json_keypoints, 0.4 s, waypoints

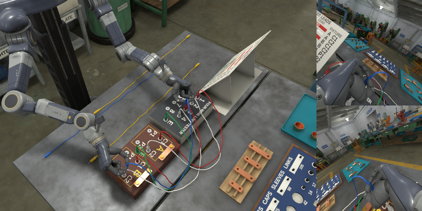R 789 -267 179, 76 46 -46, 52 -85 0, 1, tips 20 36 106, 19 57 107, 7 45 62, -10 43 55, -22 42 50. L 775 90 204, 70 -55 -46, -62 -79 0, 0, tips 18 -36 106, 19 -57 107, 7 -45 62, -10 -44 55, -22 -42 50. Base. Camera 1149 -499 1058, -42 46 -78, 74 67 -1
{"right": {"points": [698.4, -322.3, 233.7, 784.1, -258.0, 178.7, 794.8, -275.5, 178.7], "thumb": [19.6, 35.6, 106.1], "index": [18.6, 56.7, 107.1], "middle": [6.5, 45.5, 61.9], "ring": [-10.2, 43.2, 55.4], "little": [-22.3, 42.4, 50.3]}, "left": {"points": [691.5, 155.9, 258.9, 769.0, 81.8, 204.2, 781.6, 97.6, 204.2], "thumb": [18.0, -35.9, 105.6], "index": [18.9, -57.0, 107.2], "middle": [6.6, -45.2, 61.7], "ring": [-10.3, -43.5, 55.3], "little": [-21.9, -41.8, 50.1]}, "base": [0.0, 0.0, 0.000]}

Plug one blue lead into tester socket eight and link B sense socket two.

{"right": {"points": [620.3, -319.2, 171.8, 706.4, -253.9, 118.7, 717.2, -271.2, 118.7], "thumb": [20.6, 51.2, 97.1], "index": [21.5, 42.2, 97.1], "middle": [6.5, 44.8, 62.7], "ring": [-10.3, 43.3, 55.0], "little": [-21.8, 42.1, 50.5]}, "left": {"points": [608.4, 149.6, 197.1, 687.4, 75.7, 144.1, 699.7, 91.4, 144.3], "thumb": [19.5, -50.9, 97.1], "index": [22.0, -41.4, 96.1], "middle": [6.6, -45.2, 62.7], "ring": [-10.5, -43.7, 55.5], "little": [-21.2, -41.0, 50.9]}, "base": [0.6, -0.7, 0.000]}
